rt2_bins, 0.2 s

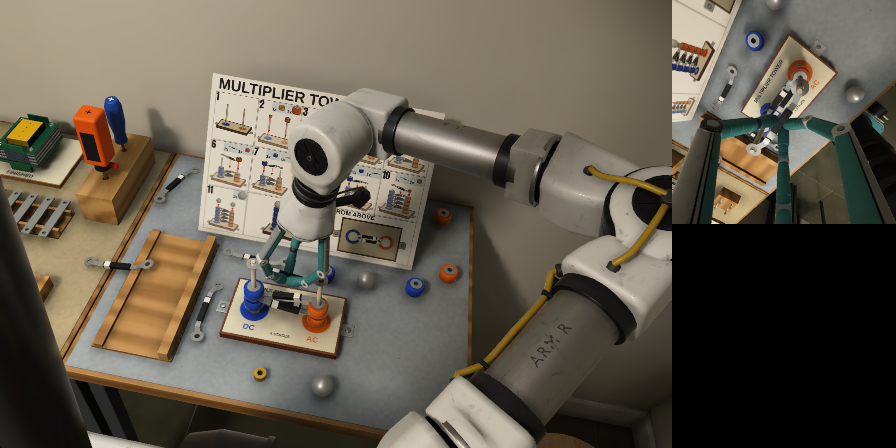R 462 -58 140, 3 15 -99, -99 -9 -4, 4, tips 0 -15 199, 3 3 198, -6 2 198. Base. Camera -75 -163 870, 67 5 -74, 17 -98 9

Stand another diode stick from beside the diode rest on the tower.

0 128 128 125 128 128 127 245 128 128 128 128 128 128 128 128 128 128 128 128
